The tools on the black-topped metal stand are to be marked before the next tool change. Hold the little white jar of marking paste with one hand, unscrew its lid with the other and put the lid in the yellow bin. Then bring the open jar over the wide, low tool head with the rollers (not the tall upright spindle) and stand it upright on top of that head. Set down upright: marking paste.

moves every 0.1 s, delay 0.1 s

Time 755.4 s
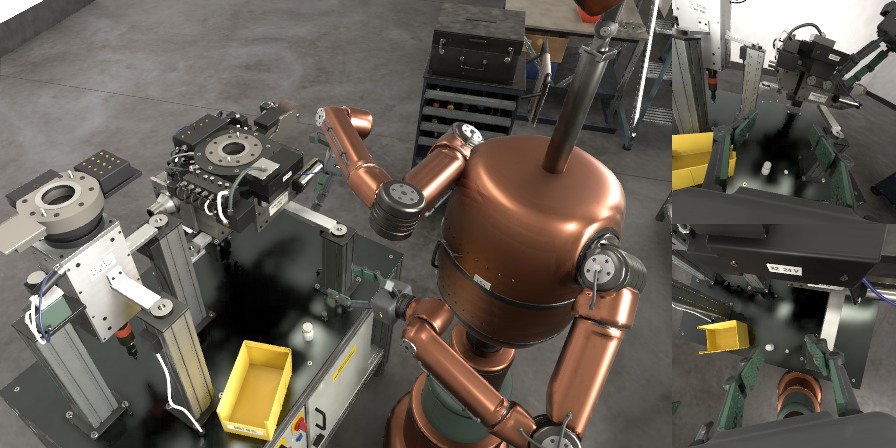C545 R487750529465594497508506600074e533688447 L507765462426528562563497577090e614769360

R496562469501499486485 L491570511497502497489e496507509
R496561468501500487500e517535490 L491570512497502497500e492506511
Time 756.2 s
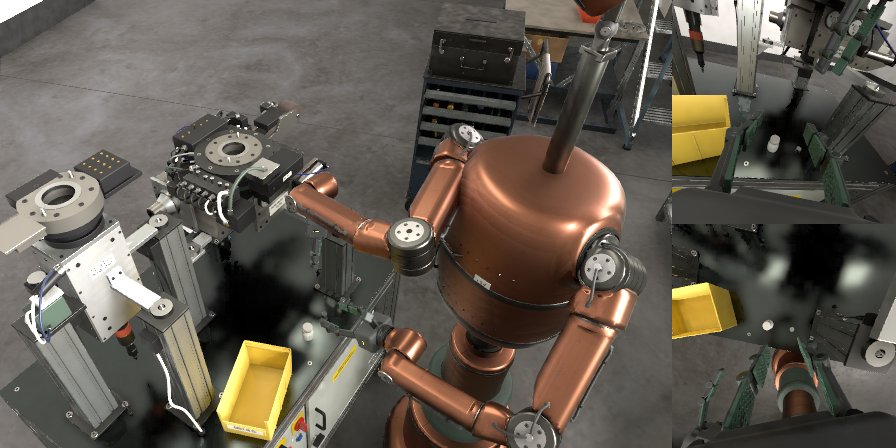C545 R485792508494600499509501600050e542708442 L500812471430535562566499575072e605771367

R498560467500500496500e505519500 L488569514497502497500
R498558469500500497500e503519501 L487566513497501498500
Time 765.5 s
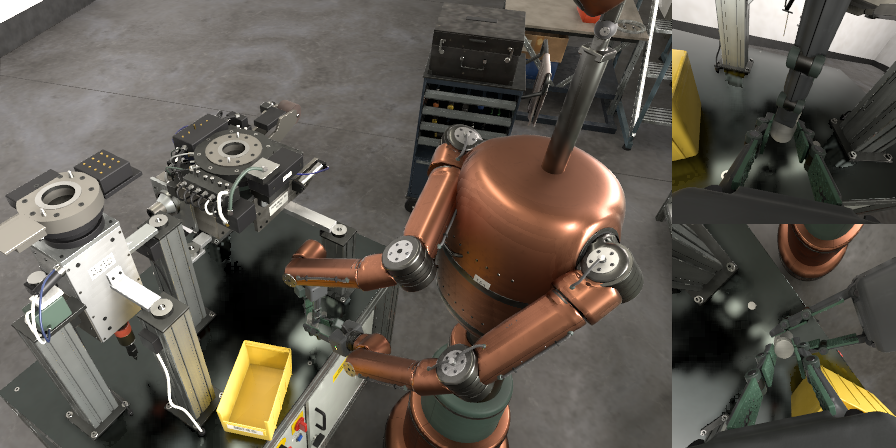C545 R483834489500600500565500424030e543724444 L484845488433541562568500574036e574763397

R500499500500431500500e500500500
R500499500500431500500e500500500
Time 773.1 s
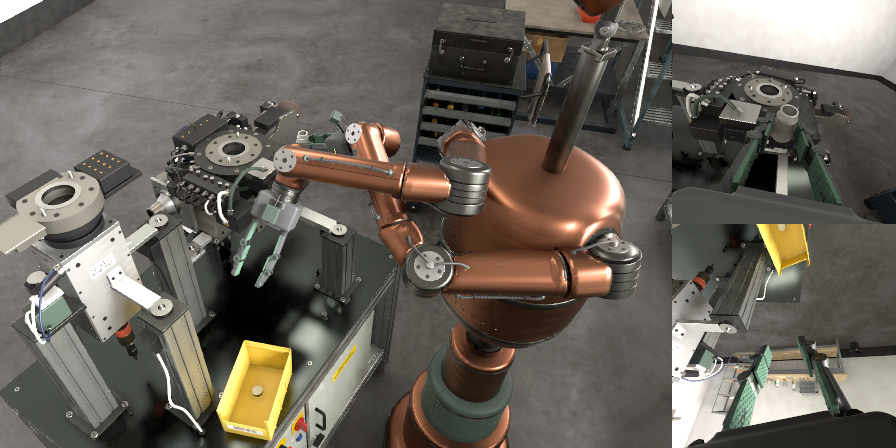C545 R452721434459575448590524464048e562664442 L478708542427541555560500580036e548708424

Re500500500 L498497502
hold
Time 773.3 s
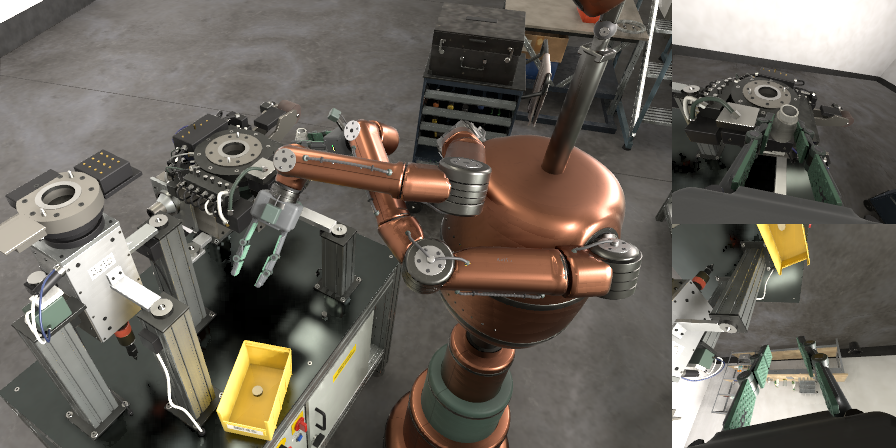C545 R452721434460575448590524464048e562664442 L478707543427541555560500580036e548705425

hold
hold
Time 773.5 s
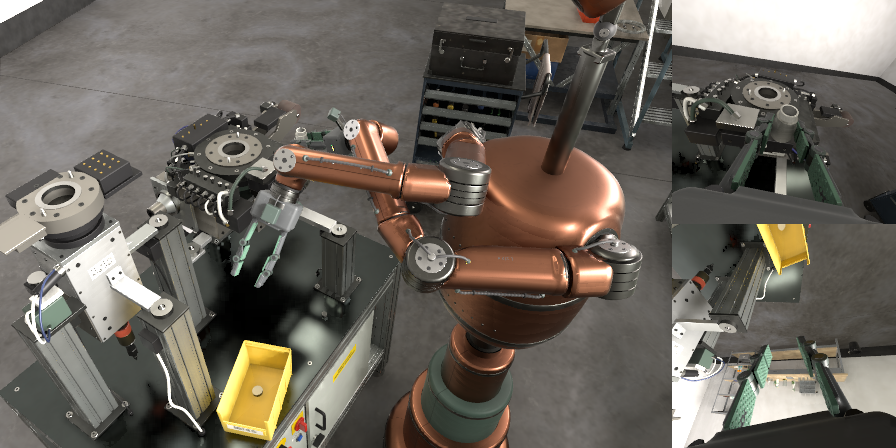C545 R452720434459575448590524464048e562664442 L477707543427540555560500580036e548703425

hold
hold
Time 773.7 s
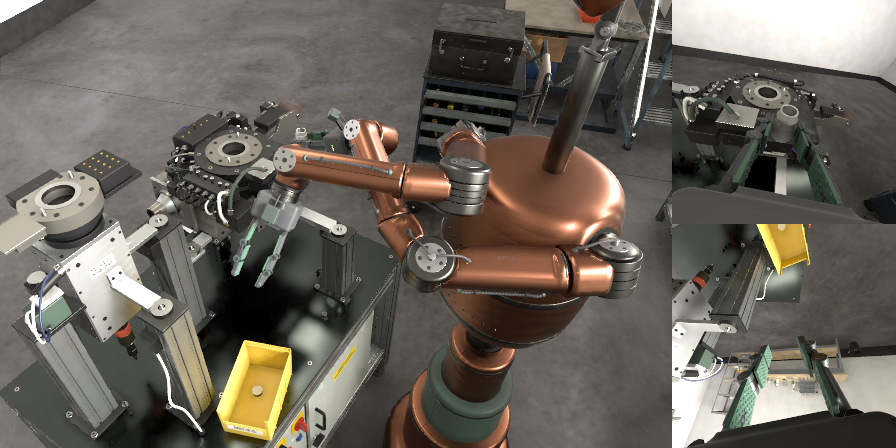C545 R452721434460575448590524464048e562664442 L477707543427541555560500580036e548703425

L495504504
L489509509e500498509
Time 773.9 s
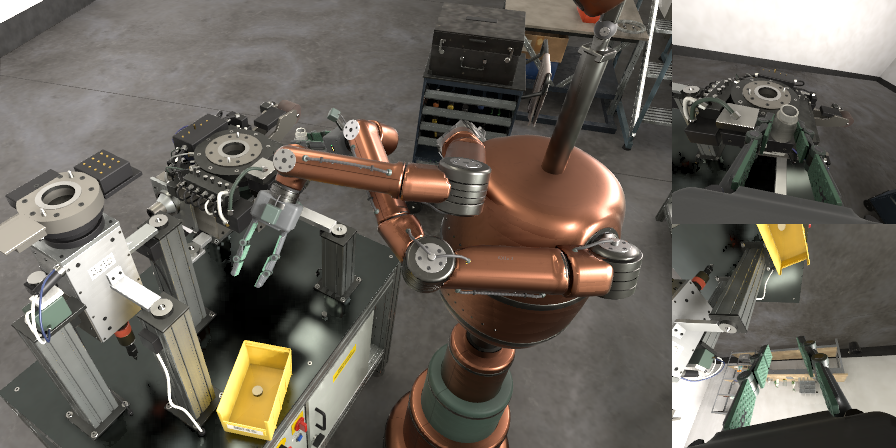C545 R452721434460575448590524464048e562664442 L477707543427541555560500580036e548703425

Re501499500 L478517517e501493519
L470523523e501489525
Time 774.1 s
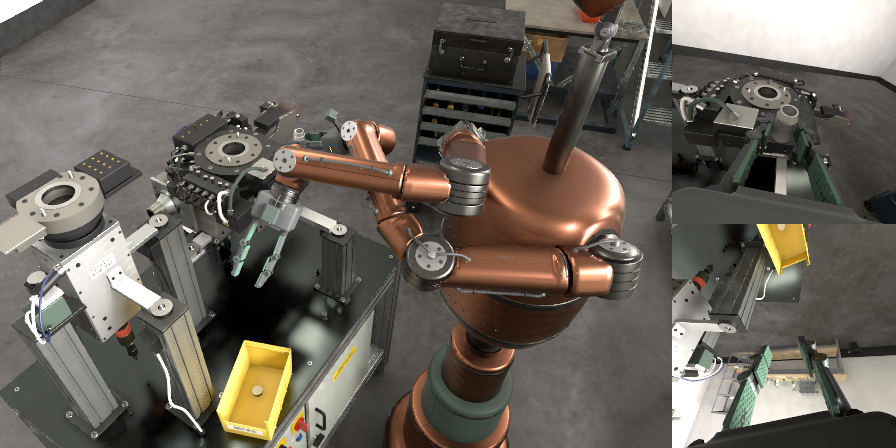C545 R452721433460575448590524465048e562664442 L476708544427541555560500580036e548703426

L468529524e502490528
L472533520
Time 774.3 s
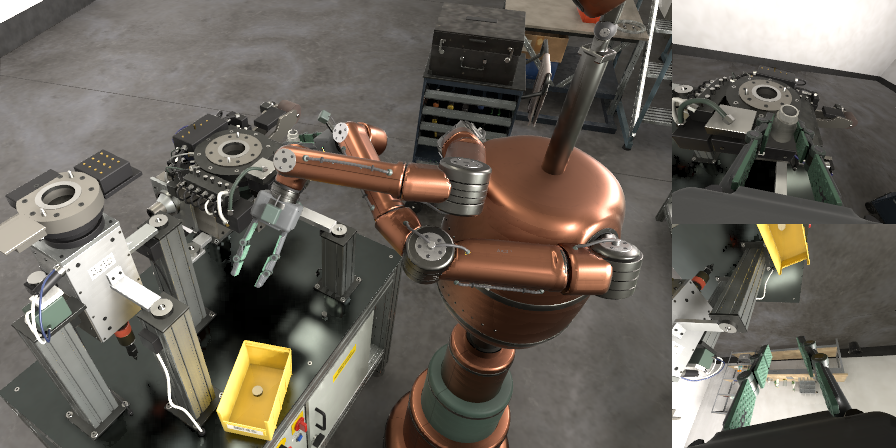C545 R452721434460575448590524464048e562664442 L471711547427541555560500580036e548701430

L481530513
L490524507
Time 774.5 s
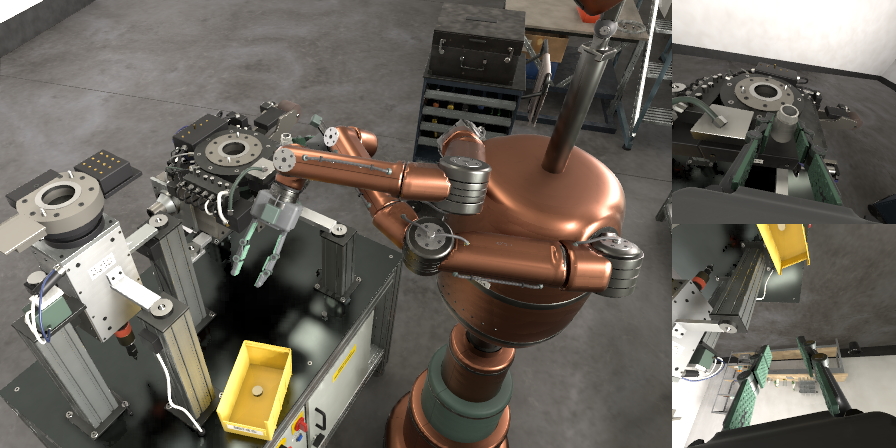C545 R452721434460575448590524464048e562664442 L465718552427541555561500580036e549700435

L496517503e501506504
L499513501e500499501
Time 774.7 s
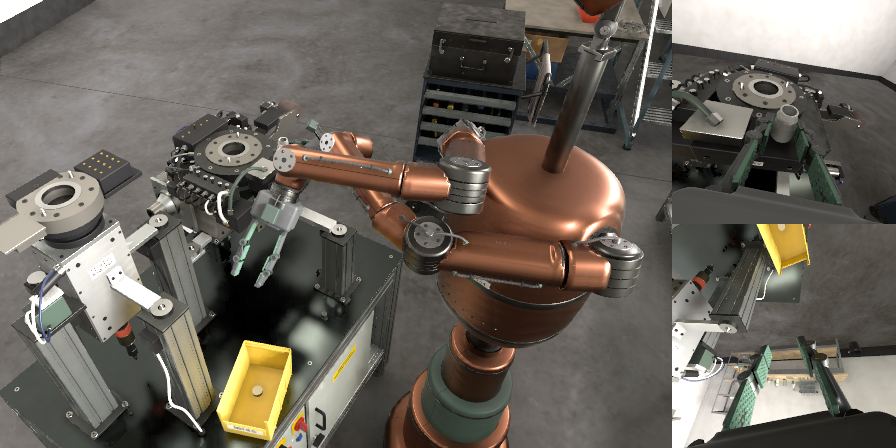C545 R452721434460575448590524464048e562664442 L463722553427541555560500580036e549702437

Le500498500
hold
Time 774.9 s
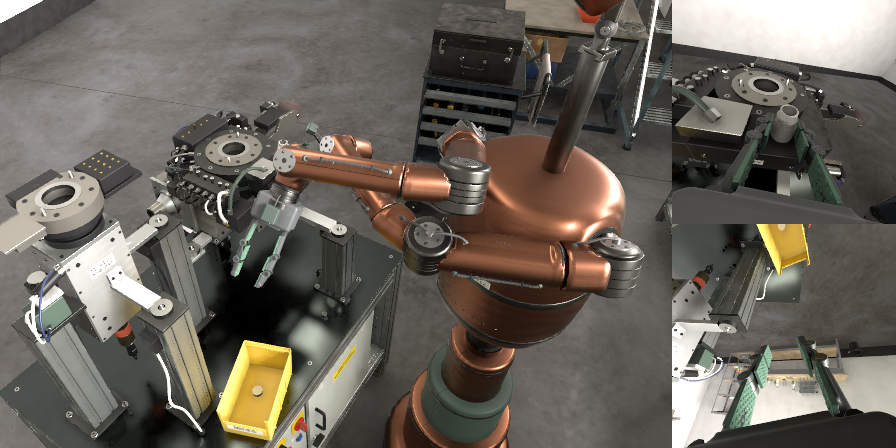C545 R452721434460575448590524465048e562664442 L463724553427540555561500580036e549703438

hold
hold
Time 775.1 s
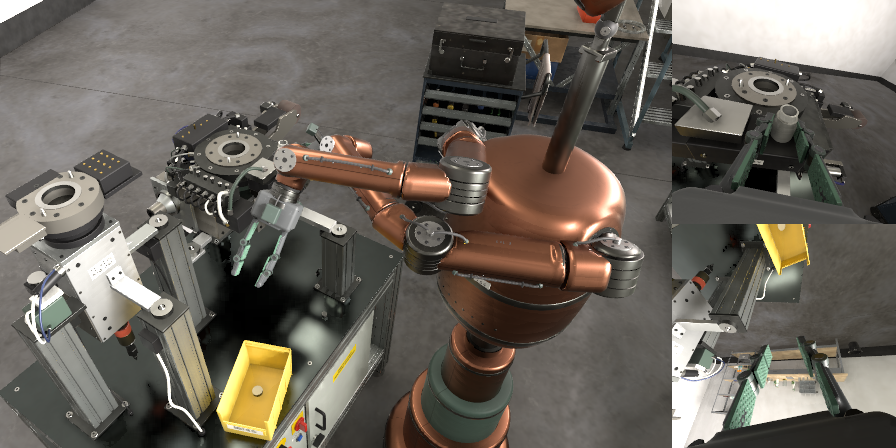C545 R452721434460575448590524464048e562664442 L463724553427540555561500580036e549702438

hold
hold
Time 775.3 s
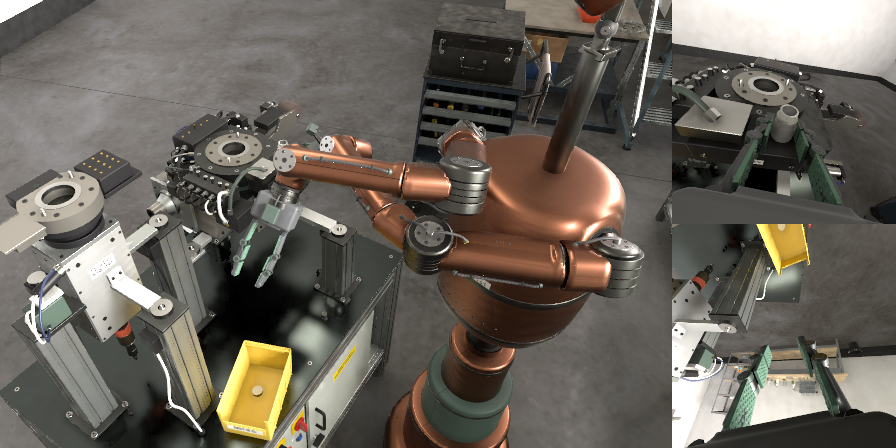C545 R452721434460575448590524464048e561664442 L463724553427540555561500580036e549702438

L500502500500499499510
L500501500500499499518
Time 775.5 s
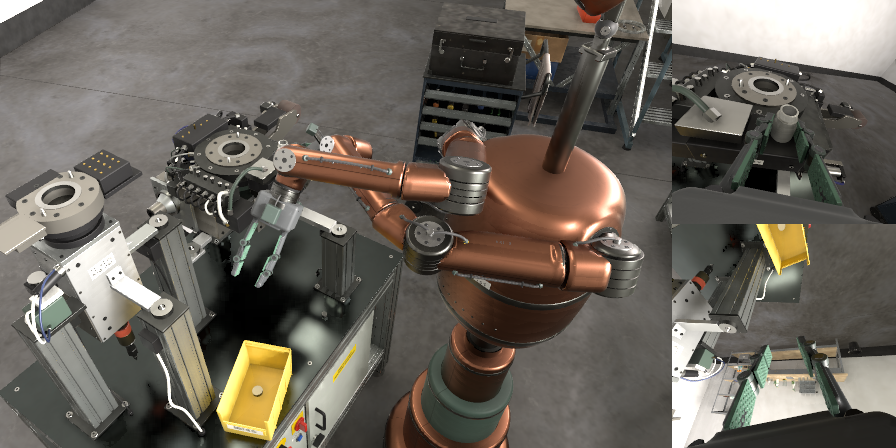C545 R452721434460575448590524464048e561664442 L463724553427540555561500580036e549702438

hold
L501498500
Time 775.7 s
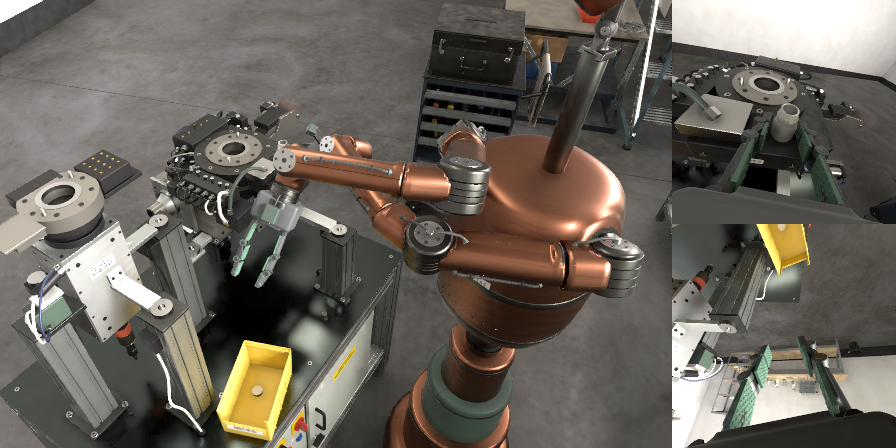C545 R452721434460575448590524464048e561664442 L463725553427541555560500580048e549702438

hold
L502498499
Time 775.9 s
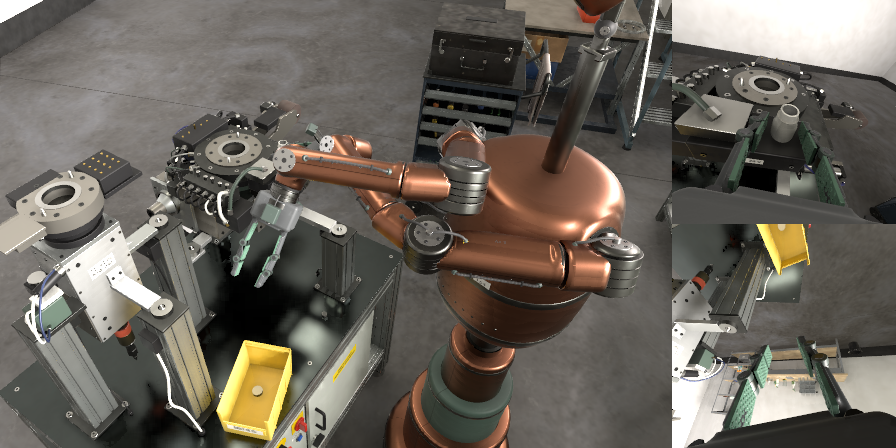C545 R452721434460575448590524465048e561664442 L463724553427541555560500580054e549702438

L506496495
L512494491
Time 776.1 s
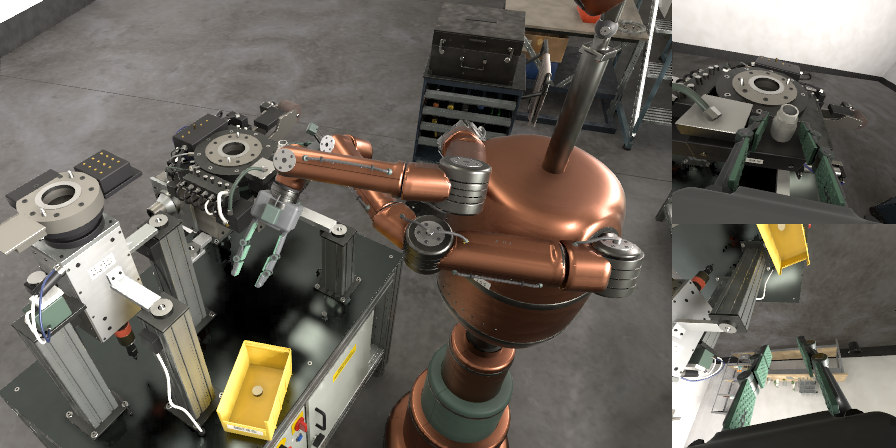C545 R452721434460575448590524465048e561664442 L463724553427541555560500580054e549702438

L521490484500501501500
L528488479500503501511
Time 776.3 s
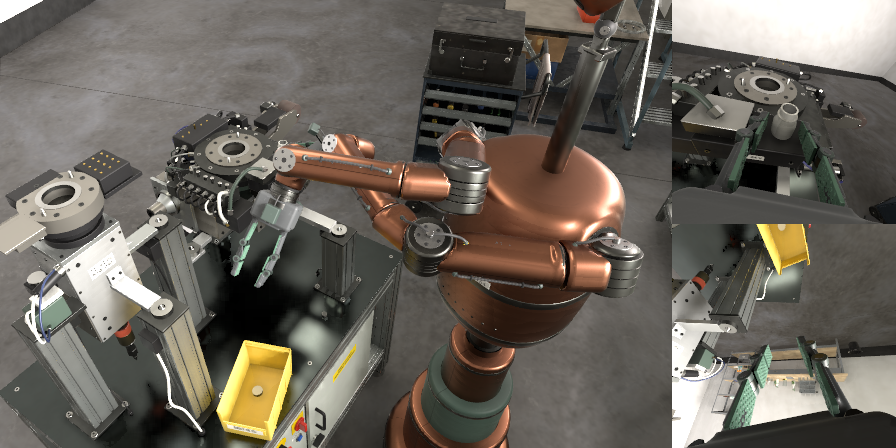C545 R452721434460575448590524465048e561664442 L464724552427541555560500580054e549702436

L534487473501506502500
L537489472502508503515
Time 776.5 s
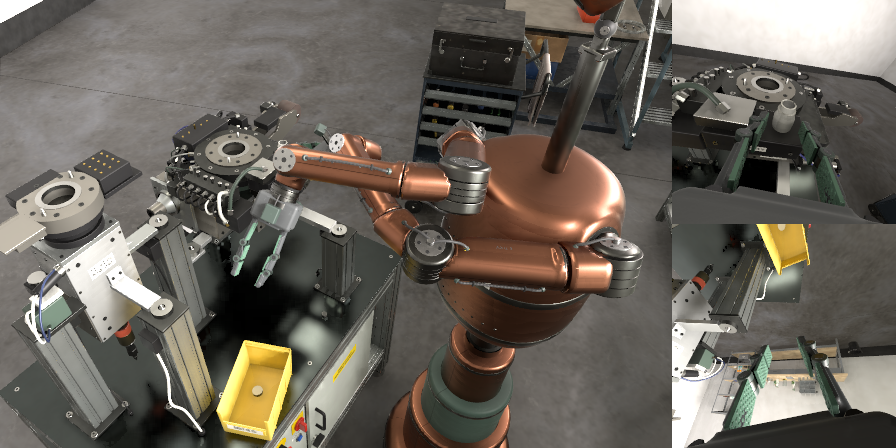C545 R452721434460575448590524465048e561664442 L470721548427540556561500579058e548702431

L533493475502507503500
L526496482502506502500
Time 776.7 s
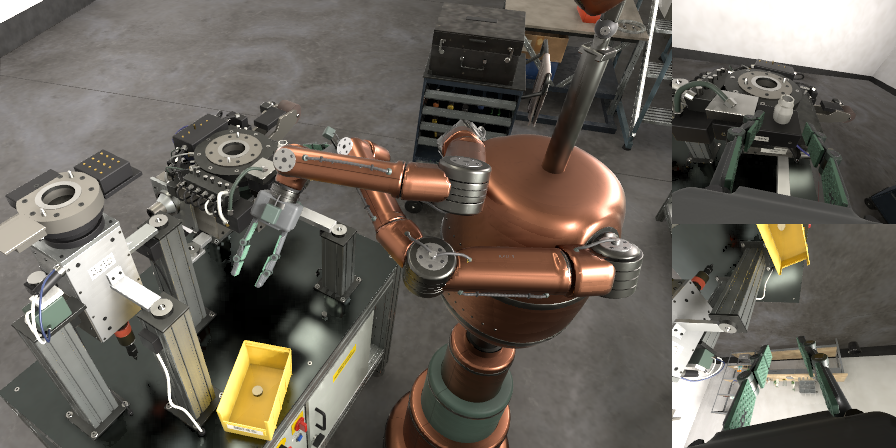C545 R452721434460575448590524465048e561664442 L476719543429538560565500576071e548702422

L516498490
hold
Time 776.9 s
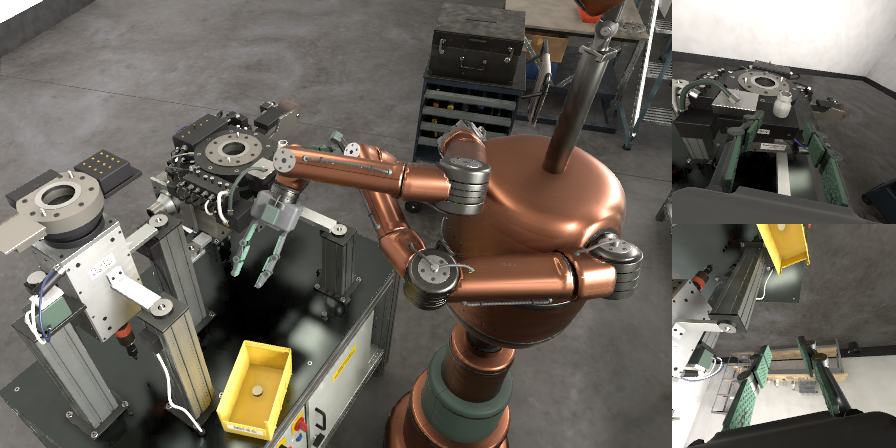C545 R452721433460575448590524465048e561664442 L479719540430536562566500575070e548704416

hold
hold
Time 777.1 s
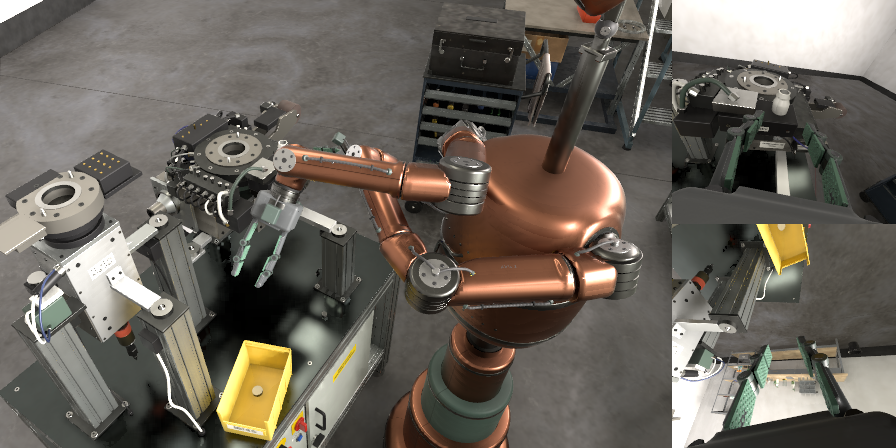C545 R452721434460575448590524465048e561664442 L481719539431536563568500574070e549705414

hold
hold
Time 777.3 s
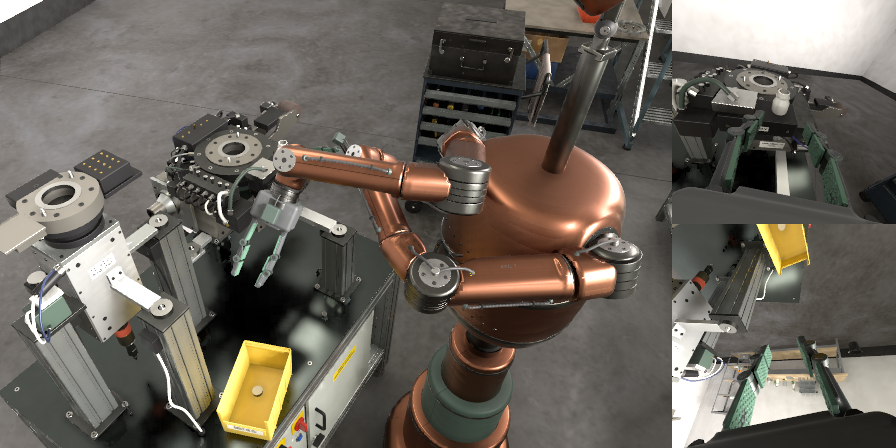C545 R452721434460575448590524464048e561664442 L481719539431536563568500574070e549705413

hold
hold
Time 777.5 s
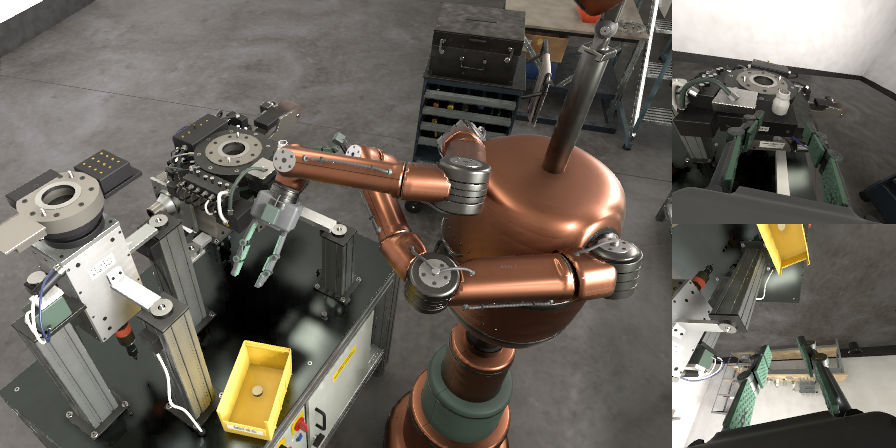C545 R452721434460575448590524465048e561664442 L481719539431536563568500574070e549705413

hold
hold
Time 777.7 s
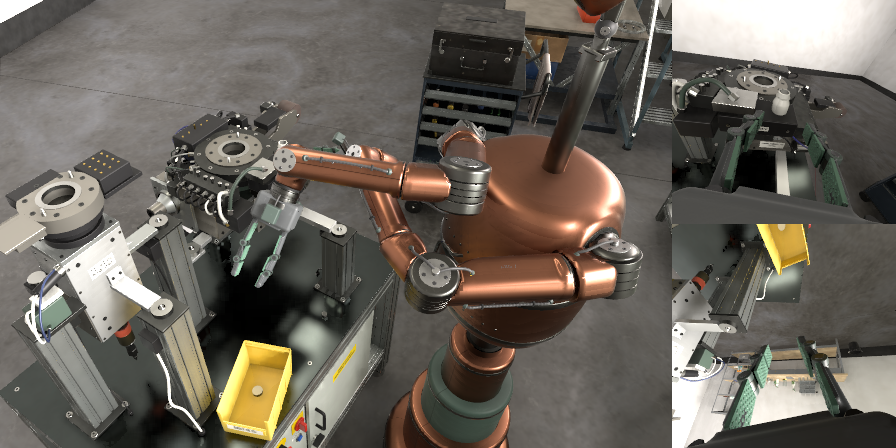C545 R452721434460575448590524465048e561664442 L481719539431536563568500574070e549705413

hold
hold
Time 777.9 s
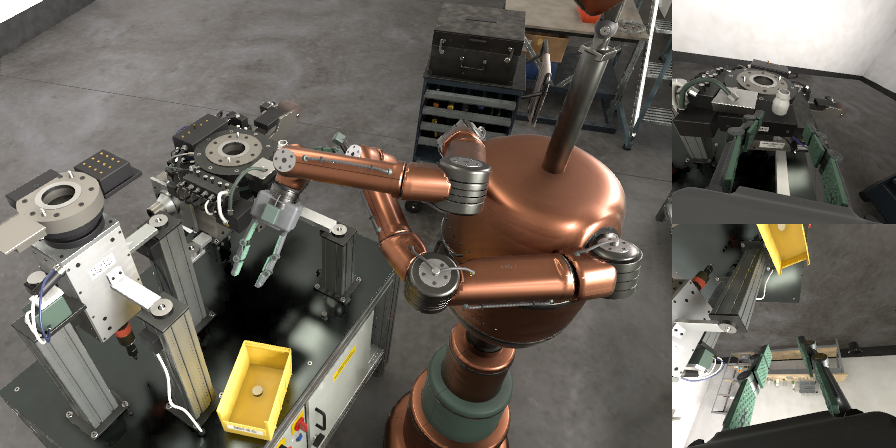C545 R452721434460575448590524464048e561664442 L481719539431536563568500574070e549705413

done
